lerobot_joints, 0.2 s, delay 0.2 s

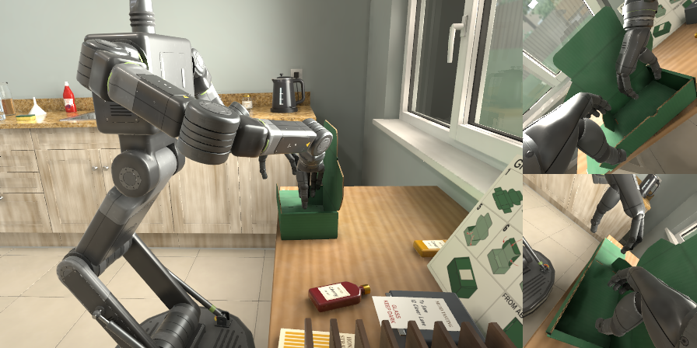R joints 68 27 -88 85 98 -54 -49, 429 -5 849, -1 -1 -100, -14 99 -1, 65, tips 15 8 124, 21 88 126, 4 88 125, -12 86 122, -27 100 104. L joints 17 31 -55 137 -10 -97 61, 342 106 890, 18 0 -98, -98 -4 -18, 80, tips 15 0 124, 21 -94 125, 4 -94 126, -13 -94 122, -28 -95 107. Torso joints 338. Base. Camera 525 -955 1216, -21 93 -29, 98 21 -3
{"right_j1.pos": 68.1, "right_j2.pos": 26.6, "right_j3.pos": -87.8, "right_j4.pos": 85.0, "right_j5.pos": 97.8, "right_j6.pos": -53.8, "right_j7.pos": -49.2, "right_grip.pos": 67, "right_thumb_x.pos": 14.7, "right_thumb_y.pos": 7.9, "right_thumb_z.pos": 124.3, "right_index_x.pos": 21.1, "right_index_y.pos": 87.8, "right_index_z.pos": 125.5, "right_middle_x.pos": 4.1, "right_middle_y.pos": 87.6, "right_middle_z.pos": 125.2, "right_ring_x.pos": -12.2, "right_ring_y.pos": 85.8, "right_ring_z.pos": 121.7, "right_little_x.pos": -27.2, "right_little_y.pos": 100.3, "right_little_z.pos": 104.4, "left_j1.pos": 17.5, "left_j2.pos": 31.0, "left_j3.pos": -55.2, "left_j4.pos": 137.3, "left_j5.pos": -10.4, "left_j6.pos": -97.0, "left_j7.pos": 61.0, "left_grip.pos": 83, "left_thumb_x.pos": 14.9, "left_thumb_y.pos": 0.5, "left_thumb_z.pos": 124.2, "left_index_x.pos": 20.8, "left_index_y.pos": -93.8, "left_index_z.pos": 125.2, "left_middle_x.pos": 4.3, "left_middle_y.pos": -94.4, "left_middle_z.pos": 125.6, "left_ring_x.pos": -12.7, "left_ring_y.pos": -94.4, "left_ring_z.pos": 121.7, "left_little_x.pos": -28.1, "left_little_y.pos": -95.1, "left_little_z.pos": 106.6, "t1.pos": 337.9, "forward.pos": 0.0, "left.pos": 0.0, "turn_left.pos": 0.0}

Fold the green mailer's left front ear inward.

{"right_j1.pos": 60.9, "right_j2.pos": 23.2, "right_j3.pos": -88.4, "right_j4.pos": 76.5, "right_j5.pos": 96.2, "right_j6.pos": -49.3, "right_j7.pos": -55.9, "right_grip.pos": 66, "right_thumb_x.pos": 14.9, "right_thumb_y.pos": 7.7, "right_thumb_z.pos": 124.0, "right_index_x.pos": 21.1, "right_index_y.pos": 86.3, "right_index_z.pos": 125.6, "right_middle_x.pos": 4.2, "right_middle_y.pos": 86.2, "right_middle_z.pos": 125.2, "right_ring_x.pos": -12.1, "right_ring_y.pos": 86.0, "right_ring_z.pos": 121.7, "right_little_x.pos": -27.5, "right_little_y.pos": 98.3, "right_little_z.pos": 105.3, "left_j1.pos": 10.0, "left_j2.pos": 47.0, "left_j3.pos": -47.2, "left_j4.pos": 138.0, "left_j5.pos": -2.7, "left_j6.pos": -84.0, "left_j7.pos": 65.6, "left_grip.pos": 83, "left_thumb_x.pos": 15.0, "left_thumb_y.pos": 0.4, "left_thumb_z.pos": 124.2, "left_index_x.pos": 20.7, "left_index_y.pos": -93.6, "left_index_z.pos": 125.4, "left_middle_x.pos": 4.3, "left_middle_y.pos": -94.6, "left_middle_z.pos": 125.4, "left_ring_x.pos": -12.6, "left_ring_y.pos": -94.6, "left_ring_z.pos": 121.7, "left_little_x.pos": -28.1, "left_little_y.pos": -95.1, "left_little_z.pos": 106.6, "t1.pos": 338.2, "forward.pos": 0.0, "left.pos": -0.2, "turn_left.pos": 0.0}
